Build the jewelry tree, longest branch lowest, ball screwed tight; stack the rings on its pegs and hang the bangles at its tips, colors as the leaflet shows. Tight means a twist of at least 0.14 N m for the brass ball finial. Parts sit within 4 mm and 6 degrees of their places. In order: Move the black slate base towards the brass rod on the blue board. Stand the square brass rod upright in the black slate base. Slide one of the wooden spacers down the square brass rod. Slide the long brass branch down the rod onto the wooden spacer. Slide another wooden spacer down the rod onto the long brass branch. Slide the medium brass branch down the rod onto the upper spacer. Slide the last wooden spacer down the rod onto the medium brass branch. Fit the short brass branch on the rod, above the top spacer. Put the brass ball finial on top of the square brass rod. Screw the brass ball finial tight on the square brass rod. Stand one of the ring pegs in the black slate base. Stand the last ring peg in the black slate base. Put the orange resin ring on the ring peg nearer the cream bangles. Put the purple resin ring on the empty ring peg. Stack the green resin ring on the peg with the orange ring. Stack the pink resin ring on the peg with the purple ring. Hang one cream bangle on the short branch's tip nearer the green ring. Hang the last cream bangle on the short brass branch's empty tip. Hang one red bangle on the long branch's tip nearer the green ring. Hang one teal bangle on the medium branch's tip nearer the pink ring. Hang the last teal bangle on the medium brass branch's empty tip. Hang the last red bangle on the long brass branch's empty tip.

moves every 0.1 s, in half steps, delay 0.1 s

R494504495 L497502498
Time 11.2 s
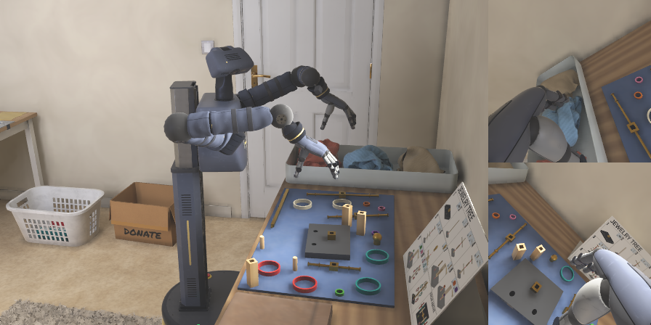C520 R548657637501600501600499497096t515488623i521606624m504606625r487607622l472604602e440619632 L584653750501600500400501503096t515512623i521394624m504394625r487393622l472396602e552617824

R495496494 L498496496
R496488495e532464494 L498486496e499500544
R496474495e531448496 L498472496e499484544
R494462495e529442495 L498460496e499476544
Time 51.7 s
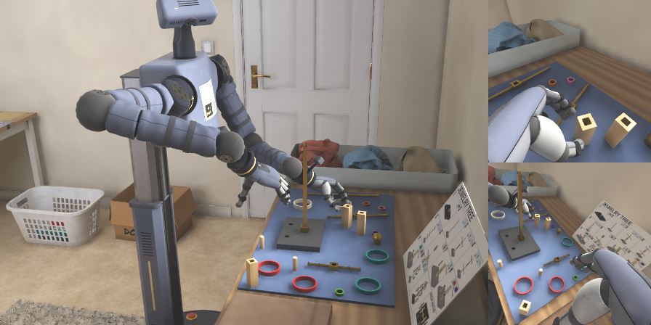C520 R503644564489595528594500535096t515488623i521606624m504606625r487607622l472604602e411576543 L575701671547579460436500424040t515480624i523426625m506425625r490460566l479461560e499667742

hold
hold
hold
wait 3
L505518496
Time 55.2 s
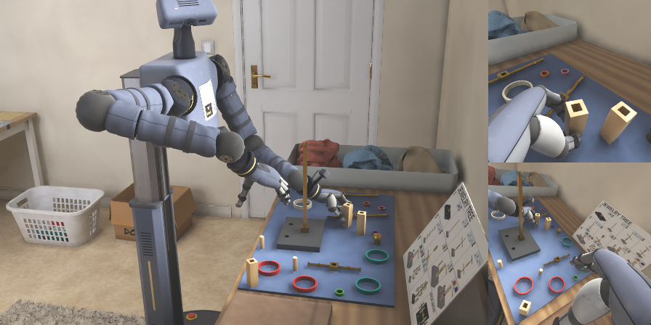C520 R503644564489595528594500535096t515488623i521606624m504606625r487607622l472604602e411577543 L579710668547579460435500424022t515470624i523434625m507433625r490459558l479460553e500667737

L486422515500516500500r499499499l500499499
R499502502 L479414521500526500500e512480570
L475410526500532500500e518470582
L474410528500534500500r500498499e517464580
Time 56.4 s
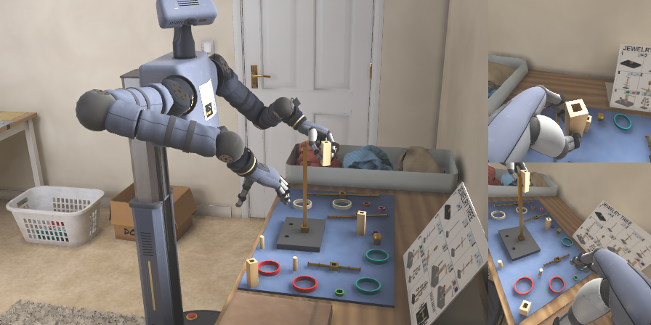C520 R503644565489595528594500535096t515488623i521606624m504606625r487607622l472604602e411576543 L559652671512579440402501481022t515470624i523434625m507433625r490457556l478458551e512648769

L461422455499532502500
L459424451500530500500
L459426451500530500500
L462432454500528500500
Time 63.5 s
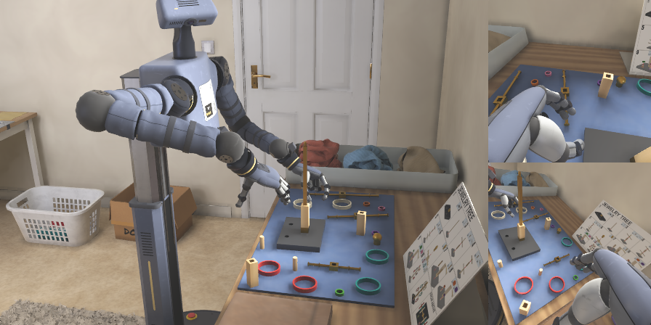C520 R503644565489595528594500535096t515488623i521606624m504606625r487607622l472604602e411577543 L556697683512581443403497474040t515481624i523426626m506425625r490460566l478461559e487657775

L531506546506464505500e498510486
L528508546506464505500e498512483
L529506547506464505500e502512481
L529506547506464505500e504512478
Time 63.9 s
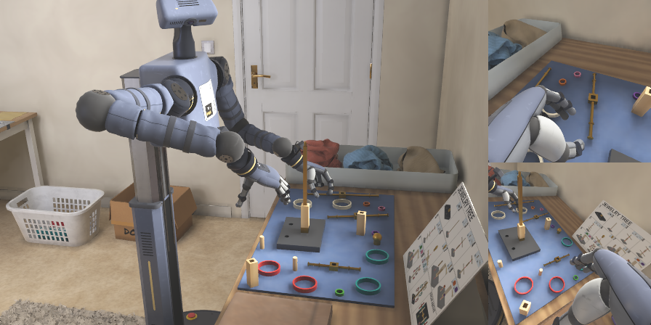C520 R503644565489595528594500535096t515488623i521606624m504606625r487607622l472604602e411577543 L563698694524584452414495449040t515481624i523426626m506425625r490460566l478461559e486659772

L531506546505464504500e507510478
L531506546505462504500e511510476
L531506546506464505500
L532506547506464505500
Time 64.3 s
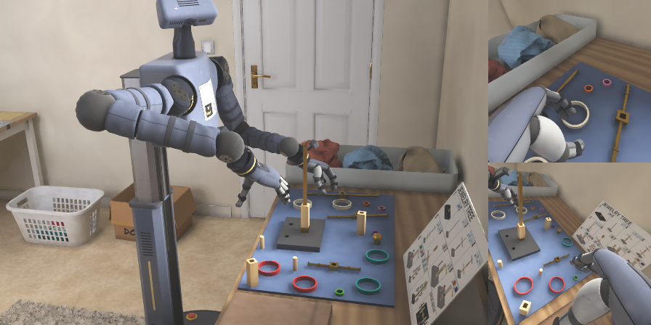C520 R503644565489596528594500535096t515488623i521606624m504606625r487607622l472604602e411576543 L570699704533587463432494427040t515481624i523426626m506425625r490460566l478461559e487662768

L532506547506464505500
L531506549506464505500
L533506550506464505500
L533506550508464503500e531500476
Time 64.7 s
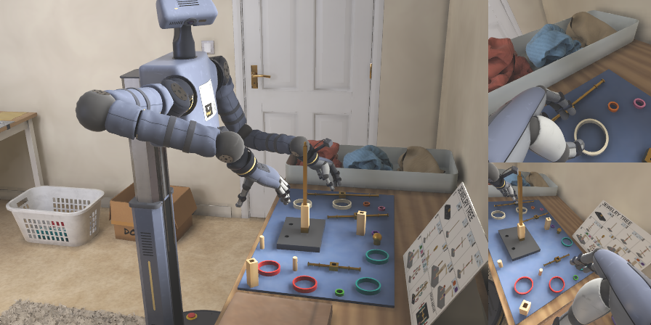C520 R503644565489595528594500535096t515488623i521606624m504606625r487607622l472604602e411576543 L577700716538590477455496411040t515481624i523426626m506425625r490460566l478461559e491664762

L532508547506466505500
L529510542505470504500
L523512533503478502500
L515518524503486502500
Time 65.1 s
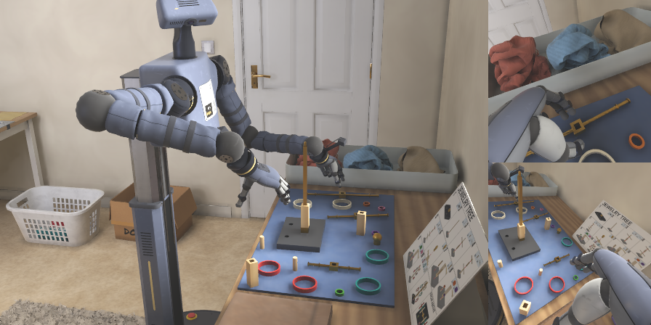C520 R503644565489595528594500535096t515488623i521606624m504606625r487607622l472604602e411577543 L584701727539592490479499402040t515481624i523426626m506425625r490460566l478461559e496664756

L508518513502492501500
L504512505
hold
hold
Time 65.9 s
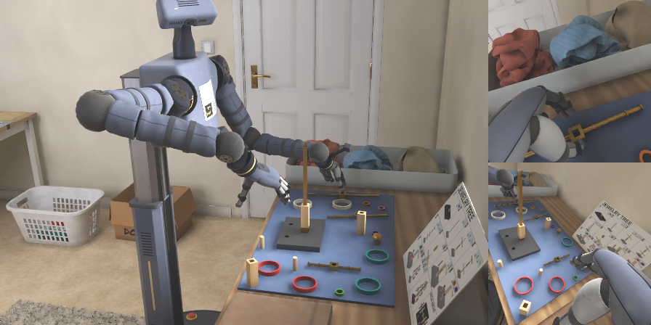C520 R503644565489595528594500535096t515488623i521606624m504606625r487607622l472604602e411577543 L586710730538592494486499401040t515481624i523426626m506425625r490460566l478461559e497665753

L500528500e503500500
Le505496504
Lm500500501
L500504500500498500500t500495500i500505500m500503501
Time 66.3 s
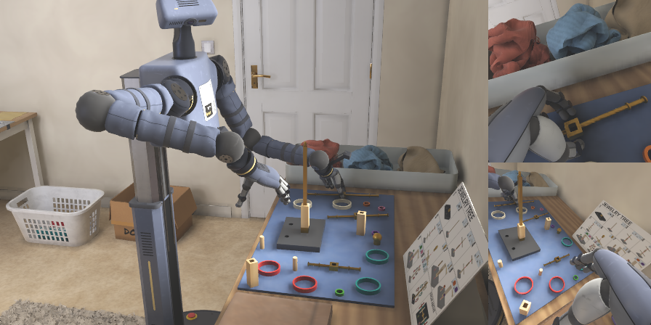C520 R503644565489595528594500535096t515488623i521606624m504606625r487607622l472604602e411576543 L586715730539592494486500401040t515481624i523426626m506426625r490460566l478461559e497665752

Li500506500m500504501
L500504500500500500500t500495500i500506500m500505500
Lt500496500i500506500m500505500
Lt499496500i500506500m500505500
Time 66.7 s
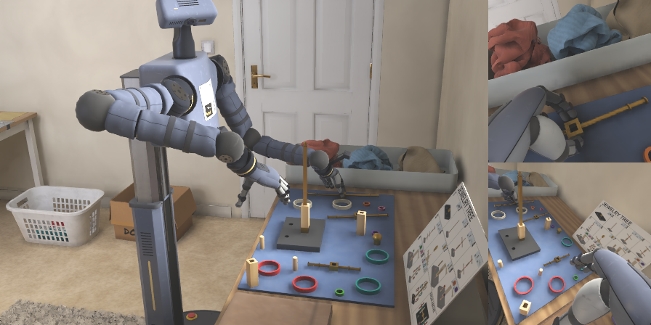C520 R503644565489595528594500535096t515488623i521606624m504606625r487607622l472604602e411576543 L586715730539592495486500401032t516476624i523431626m507429625r490460566l478461559e497665752

Lt499496500i500506500m500505500
Lt500499500m499505500
Lt500501500i500501499m499505500
Lm500505500
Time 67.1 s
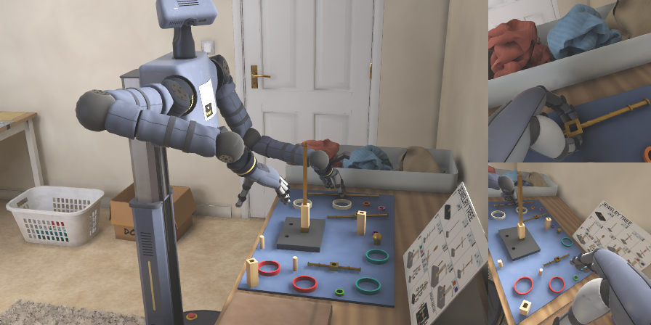C520 R503644565489595528594500535096t515488623i521606624m504606625r487607622l472604602e411576543 L586715730539592495486500401024t515474625i524436626m507434625r490460566l478461559e497665752

Lm500505500
Lt500495499i500503499m500501499
Lt501489498i499506499m499502499r500500498l501499499
Lt501485497i499507499m499504498r500500497l501499497
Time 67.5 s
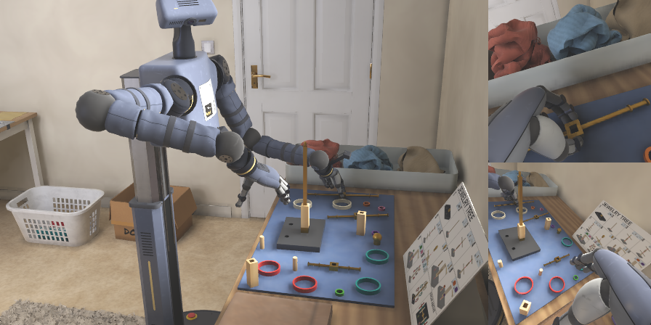C520 R503644565489595528594500535096t515488623i521606624m504606625r487607622l472604602e411576543 L586715730539592495486500401024t515475625i524436625m507437626r490460566l478461559e497665752

Lt501487497
Li499507498m500505498r500500497l501500497
Lr500500497
Ll500500498
Lr500500497l500500498
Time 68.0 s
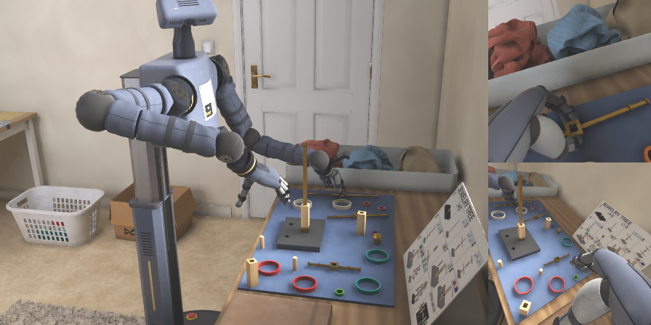C520 R503644565489595528594500535096t515488623i521606624m504606625r487607622l472604602e411576543 L586715730539592495486500401022t515473624i524437625m506436625r490460561l479461555e497665752

hold
L500500500r500499497l500499498
L498478499500502500500
L498452493500504500500t501490498m500504499l500499498
L487432475500514500500t501492498i499505499m500503499r499499499l500499499
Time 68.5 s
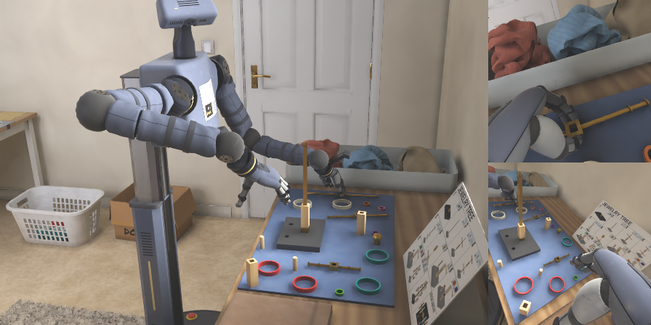C520 R503644565489595528594500535096t515488623i521606624m504606625r487607622l472604602e411576543 L586715730539592495486500401022t515473624i524437625m506436625r491459558l479460553e497665752

L474424455500526500500t501491498e498492526
L467426445500532500500t501489497i499506498m500504498r499499499l500499499e499492527
L466432442500536500500t501488497i499507498r500499499e501492521
L468438440500538500500m499505498e502492517
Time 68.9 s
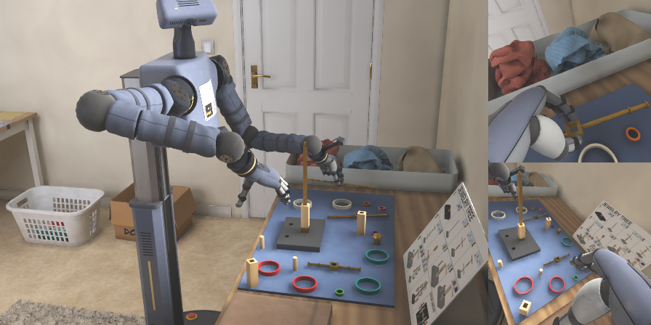C520 R503644565489595528594500535096t515488623i521606624m504606625r487607622l472604602e411577543 L581697721537592488469500405022t515473624i523437626m507436625r490458557l478459551e496664757

L468440440500536500500e508490513
L468440443500536500500t502488497r500499500
L469442444500536500500
L469442444500536500500
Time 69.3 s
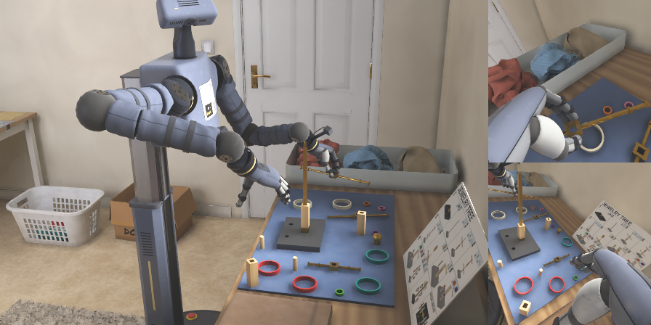C520 R503644565489595528594500535096t515488623i521606624m504606625r487607622l472604602e411576543 L573683708532592479444500417022t514473624i523437626m506436625r490457556l478458551e497662760

L468442446499538502500
L471442445499538502500
L471442445500536500500e534488491
L469442444498536499500e538486486
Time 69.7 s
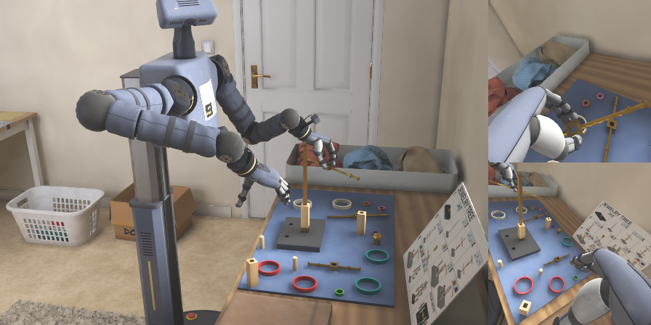C520 R503644565489595528594500535096t515488623i521606624m504606625r487607622l472604602e411576543 L566670695525592470423500436022t514473624i523437626m506436625r490457556l478458551e501661759

L469444444498536499500
L469444444500536500500
L469442444499538502500
L469442444499538502500
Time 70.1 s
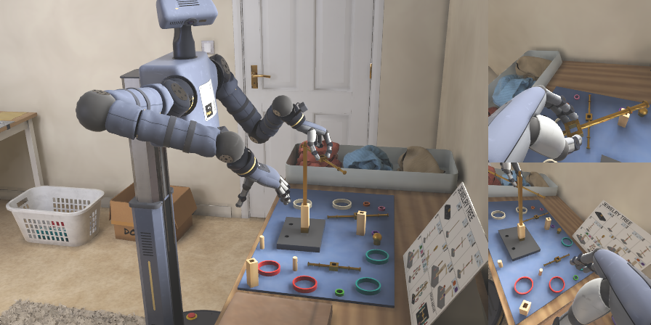C520 R503644565489595528594500535096t515488623i521606624m504606625r487607622l472604602e411577543 L559657683517592465409501459022t515473624i523437626m506436625r490457556l478458551e509658755

L469440444500536500500
L468440443500536500500e553474447
L468440440500536500500e552470444
L469438439500536500500e558458446
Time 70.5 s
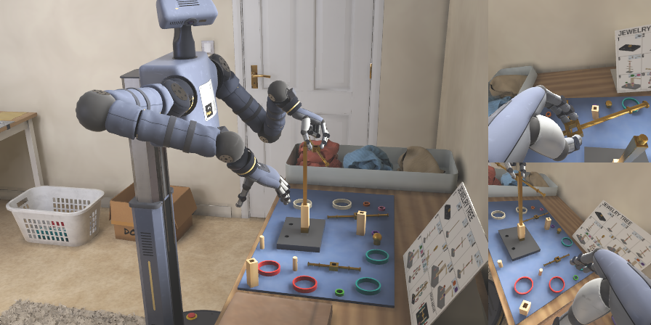C520 R503644565489595528594500535096t515488623i521606624m504606625r487607622l472604602e411577543 L552643670506592461401501487022t515473624i523437626m506436625r490457556l478458551e519655745

L469438439499536502500e569436459
L471446445499534502500e567428475
L474460455499528502500e555434484
L481486468499518502500i499508498m500504499e532456494
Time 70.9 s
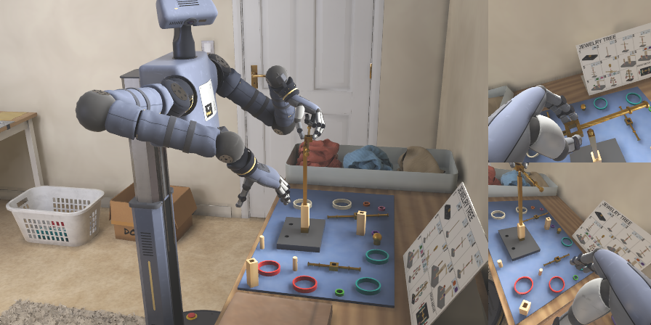C520 R503644564489595528594500535096t515488623i521606624m504606625r487607622l472604602e411576543 L545630656495592462401500514022t515473624i523437626m506436625r490457556l478458551e532643736

L490506483500510500500e513480502
L498510493e504494505
Le502498501
L500504500497500500500
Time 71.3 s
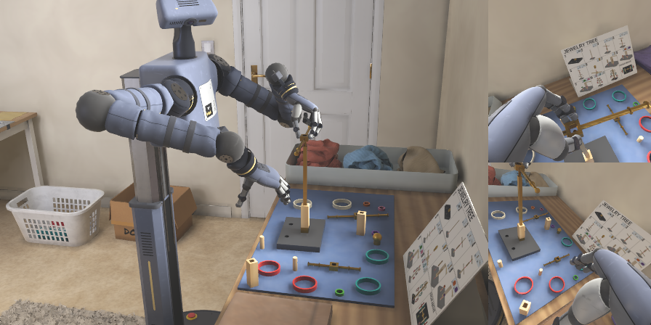C520 R503644565489595528594500535096t515488623i521606624m504606625r487607622l472604602e411576543 L542629652491592463403500523022t514473624i524437626m506436625r490457556l478458551e535637736

hold
hold
L500500503497494500500e507490500
L502504504494492501500e507488510
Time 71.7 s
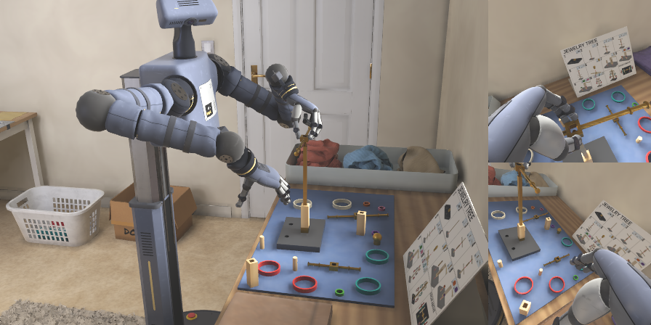C520 R503644565489595528594500535096t515488623i521606624m504606625r487607622l472604602e411576543 L542629652491592462403500523022t514473624i524437626m506436625r490457556l478458551e535638737

L503512502496494502500e505490514
L502520501497496500500e502494514
L502522501e499498512
L499522502500500500500
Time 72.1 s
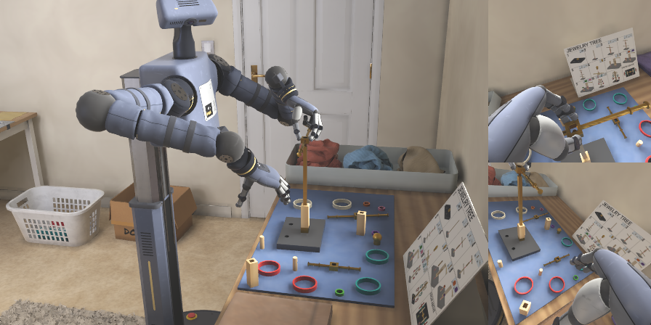C520 R503644565489595528594500535096t515488623i521606624m504606625r487607622l472604602e411577543 L542631652493591459402500518022t514473624i524437626m506436625r490457556l478458551e535637740

L499518502
L500516500
L500510500
hold
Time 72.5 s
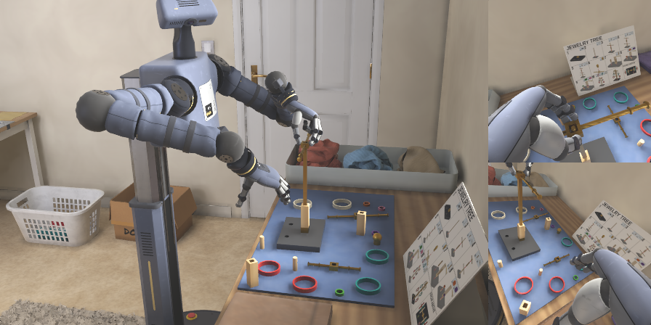C520 R503644565489595528594500535096t515488623i521606624m504606625r487607622l472604602e411577543 L542635652493591459402501518022t514473624i524437626m506436625r490457556l478458551e534638742

hold
L500528500
L500554500
L500572500
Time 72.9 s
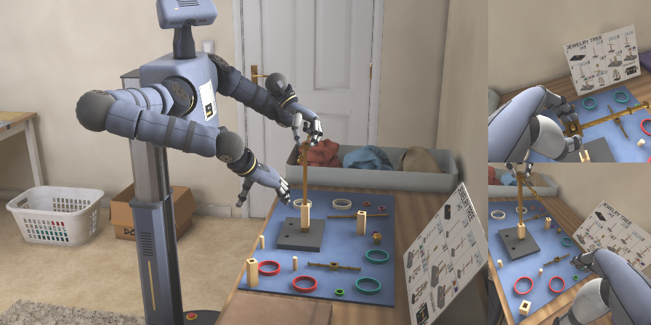C520 R503644564489595528594500535096t515488623i521606624m504606625r487607622l472604602e411577543 L542638652493591459402500518022t514473624i524437626m506436625r490457556l478458551e533640743

L499580502
L499586502
L500586500e468522529
L500586500e471518525
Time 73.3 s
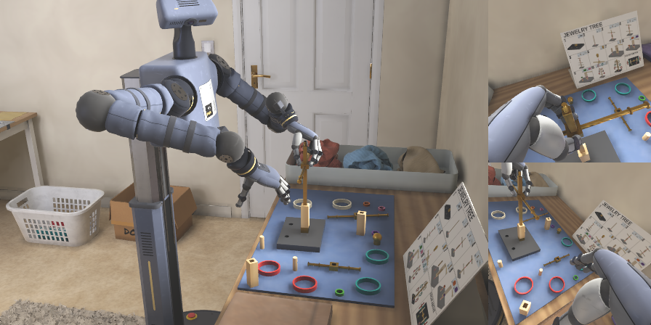C520 R503644565489595528594500535096t515488623i521606624m504606625r487607622l472604602e411577543 L542654652493591459402500518022t514473624i524437626m506436625r490457556l478458551e525647750

L499584502e470518523
L499582502
L500578503
L500564500
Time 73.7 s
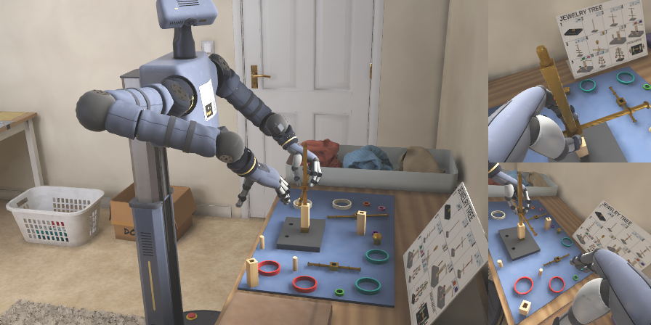C520 R503644565489595528594500535096t515488623i521606624m504606625r487607622l472604602e411576543 L542673652492591459402500519022t514473624i524437626m506436625r490457556l478458551e518652755

L500550500
L500534500
L500522500
L500510500
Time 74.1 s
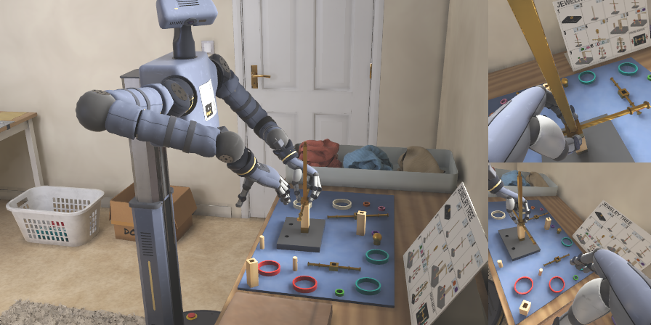C520 R503644565489595528594500535096t515488623i521606624m504606625r487607622l472604602e411576543 L542684652492591459402500518022t514473624i524437626m506436625r490457556l478458551e513655757

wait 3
Lt501494499i499504499m500502500
Lt499500500i500501500m500501500
Lt500502500i500498500m500498500
Lt500503500i500497500m500497500
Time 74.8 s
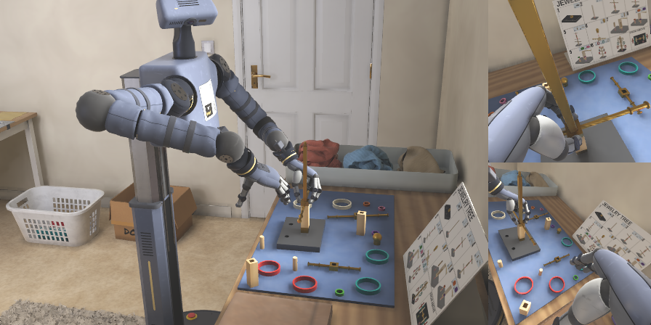C520 R503644565489595528594500535096t515488623i521606624m504606625r487607622l472604602e411576543 L542685652493591459402501518023t514474625i523437626m506436626r490457556l478458551e513655757

Lt500503500i500496500m500496500
Lt500506500i500491500m500493500r500501502l500501501
Lt501503500r500500504l501503503
Lr500501504l501502505
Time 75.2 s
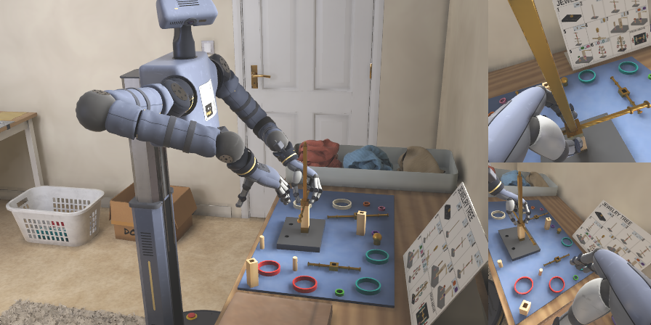C520 R503644565489595528594500535096t515488623i521606624m504606625r487607622l472604602e411576543 L542685652493591459402500518032t514478625i524432626m506431626r490457556l478458551e513655757

Li500499500r500503504
Lr500502504l500500502
Lr500501505l500500503
hold
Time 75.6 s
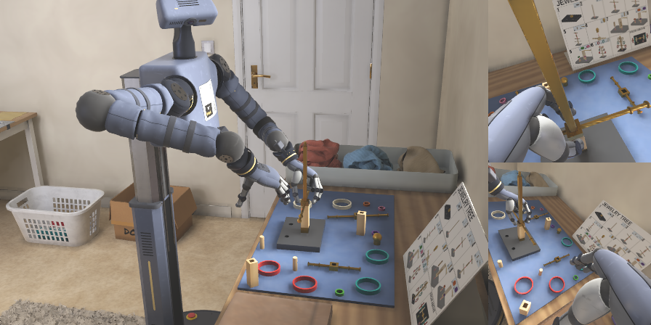C520 R503644565489595528594500535096t515488623i521606624m504606625r487607622l472604602e411576543 L542685652493591459402500518038t515480624i524427626m506427626r490459561l479461555e513655757

Lr500500502l500500503
L500500500r500500501
L502492511
L505476529e512478527
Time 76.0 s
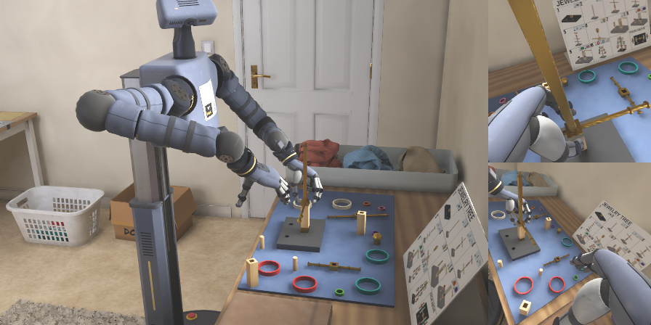C520 R503644565489595528594500535096t515488623i521606624m504606625r487607622l472604602e411576543 L542685652493591459402500518038t515480624i524427626m506427626r490460566l478461559e513655756

L528470536500502500500e521466536
L559474532499504502500e527460531
L584488518497506500500t500501500i500499500m500498500e533460520
L599500502497508500500
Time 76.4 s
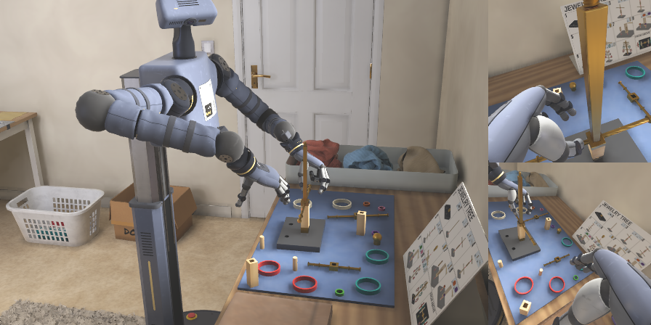C520 R503644565489596528594500535096t515488623i521606624m504606625r487607622l472604602e411576543 L551679659492590458402500520038t515480624i524427626m506427626r490460566l478461559e516649763

L603508493496508502500
L603510490496508502500
L602514492496508502500
L602518492494510501500
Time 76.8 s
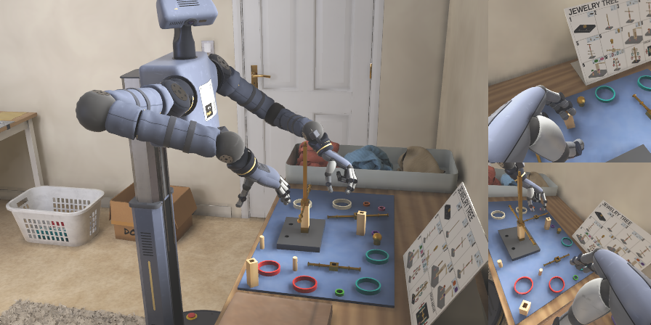C520 R503644564489595528594500535096t515488623i521606624m504606625r487607622l472604602e411577543 L573680657487589457404499527040t515480624i524426626m506425626r490460566l478461559e523643761

L596530495496510499500
L586548500496510499500
L555560504494510501500e516492472
L513568510497508500500e500504490
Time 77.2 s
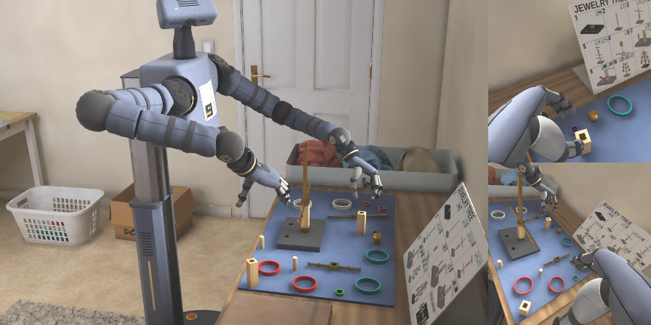C520 R503644565489596528594500535096t515488623i521606624m504606625r487607622l472604602e411577543 L593688657483587454406500534040t515480624i524426626m506425626r490460566l478461559e530639753

L489564512498506499500
L485552506
L491532498
L497516498500500500500
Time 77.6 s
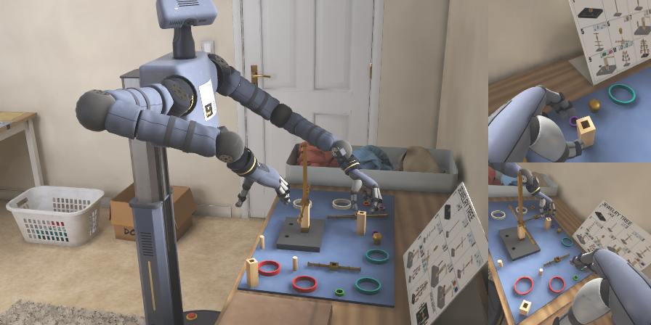C520 R503644565489596528594500535096t515488623i521606624m504606625r487607622l472604602e411577543 L592699658481587454408500538040t515480624i524426626m506425626r490460566l478461559e529642751

hold
hold
hold
L496518495
L494534488
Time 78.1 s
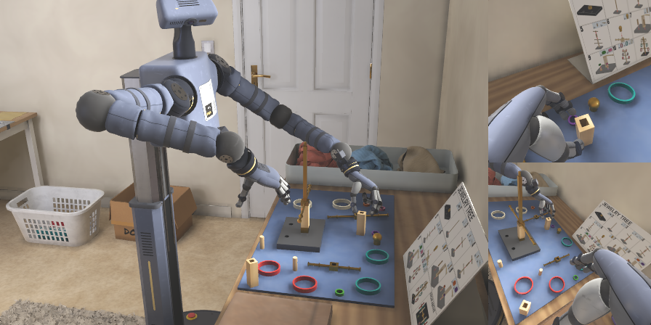C520 R503644565489595528594500535096t515488623i521606624m504606625r487607622l472604602e411577543 L592700658481587454408500538040t515480624i524426626m506425626r490460566l478461559e529642750

L492544484
L495542484
L495536486
L496528492500500500500
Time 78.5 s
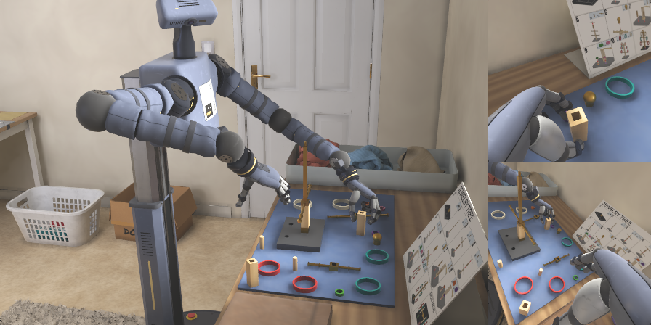C520 R503644565489595528594500535096t515488623i521606624m504606625r487607622l472604602e411577543 L590708655481587454408500538040t515480624i524426626m506425626r490460566l478461559e527646746

L496518495
hold
hold
Lt500495500i500507500m500505500
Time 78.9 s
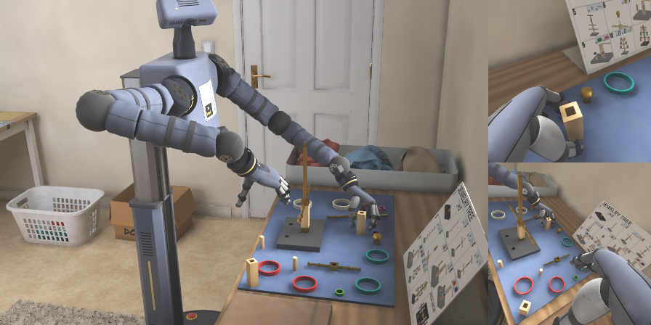C520 R503644565489595528594500535096t515488623i521606624m504606625r487607622l472604602e411577543 L590712653481587454408500538040t515480624i524426626m506425626r490460566l478461559e527647743

Lt500494500m500506500
Li500508500m500506500
Lt500495500i500508499m500506499
Lt500496500i500507499m500506499
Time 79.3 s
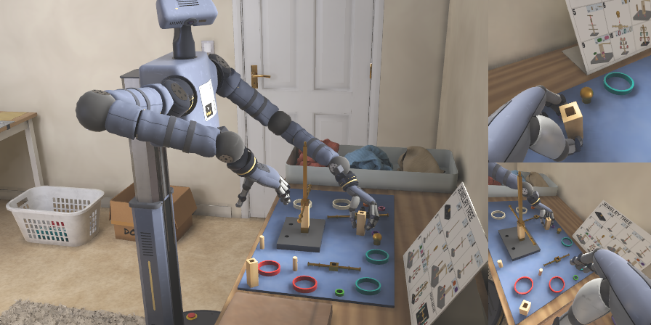C520 R503644565489595528594500535096t515488623i521606624m504606625r487607622l472604602e411577543 L590712653481587454408500538027t515475624i524434626m506431626r490460566l478461559e527647743

Lt500499500i500502500m500506500
Lt500500499
Lt500495499i499503499m500500499
Lt501490498i499505498m500501498r500500498l501500499
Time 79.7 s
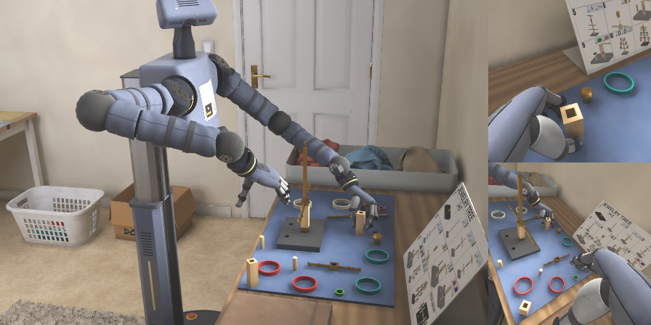C520 R503644565489595528594500535096t515488623i521606624m504606625r487607622l472604602e411577543 L590712653481587454408500538024t515475624i524436626m506436626r490460566l478461559e527647743

Lt501486497i499507498m500503498r500500497l501500497
Lm500505498
Lr500500497l501500497
Lr500500497
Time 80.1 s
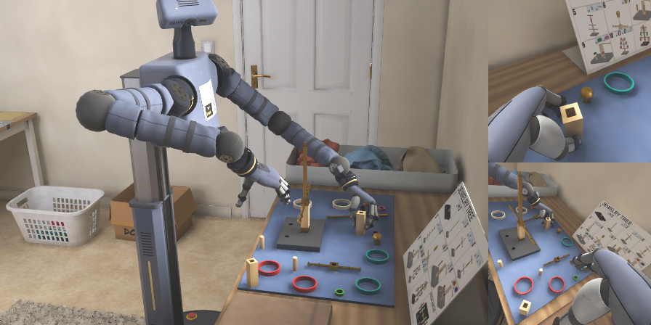C520 R503644565489595528594500535096t515488623i521606624m504606625r487607622l472604602e411577543 L590712653481587454408500538022t515473624i524437626m506435625r490460563l479461556e527647743

Ll500499498
Lr500500497l500500498
L500498500
L499476502r500499497l500499498
L496448502
